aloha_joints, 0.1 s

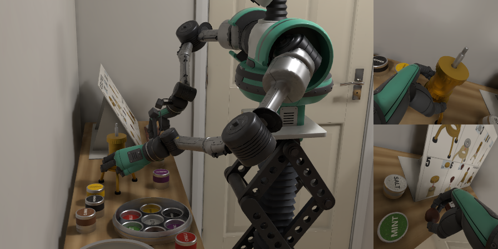R joints 87 57 -124 133 35 -93 138, 334 -235 56, 0 0 -100, 65 -76 0, 30, tips 15 23 124, 24 68 126, 6 67 125, -10 41 57, -22 41 52. L joints 49 46 -87 110 -9 -41 147, 479 14 74, 28 -76 -58, -92 -38 4, 58, tips 15 -12 124, 24 -83 126, 6 -88 125, -10 -43 56, -22 -41 51. Torso joints 365. Base. Camera 461 1424 633, -13 -95 -30, -99 13 2
[0.858, 0.807, -1.510, 1.922, -0.166, -0.722, 2.572, 0.61, 0.015, -0.012, 0.124, 0.024, -0.083, 0.126, 0.006, -0.088, 0.125, -0.010, -0.043, 0.056, -0.022, -0.041, 0.051, 1.522, 0.999, -2.157, 2.330, 0.603, -1.618, 2.409, 0.31, 0.015, 0.023, 0.124, 0.024, 0.068, 0.126, 0.006, 0.067, 0.125, -0.010, 0.041, 0.057, -0.022, 0.041, 0.052, 0.365, 0.000, 0.000, 0.000]

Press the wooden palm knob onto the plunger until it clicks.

[0.858, 0.807, -1.510, 1.920, -0.164, -0.719, 2.573, 0.45, 0.018, -0.045, 0.117, 0.022, -0.068, 0.124, 0.006, -0.071, 0.122, -0.010, -0.044, 0.055, -0.021, -0.041, 0.051, 1.570, 1.001, -2.143, 2.360, 0.617, -1.606, 2.324, 0.15, 0.018, 0.055, 0.113, 0.021, 0.050, 0.120, 0.005, 0.054, 0.119, -0.010, 0.041, 0.057, -0.021, 0.041, 0.052, 0.365, 0.000, 0.000, 0.000]
